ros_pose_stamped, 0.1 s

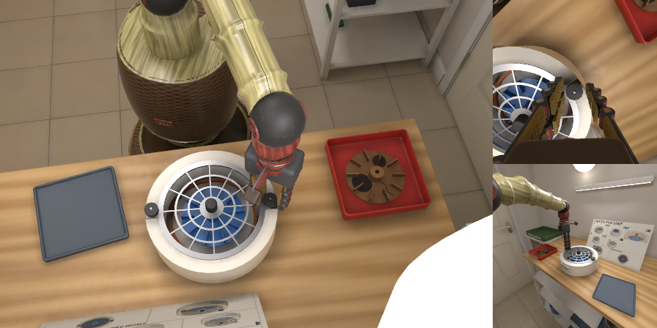R 536 400 116, 0 0 -100, 18 98 0, 36. Camera 942 459 1025, -45 -12 -88, -25 97 0
pose: {position: {x: 0.5361, y: 0.3998, z: 0.1159}, orientation: {x: 0.092, y: 0.996, z: 0.002, w: 0.000}}
gripper: {position: 0.0357}

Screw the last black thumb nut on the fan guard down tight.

pose: {position: {x: 0.5360, y: 0.3987, z: 0.1161}, orientation: {x: -0.145, y: 0.989, z: 0.001, w: 0.000}}
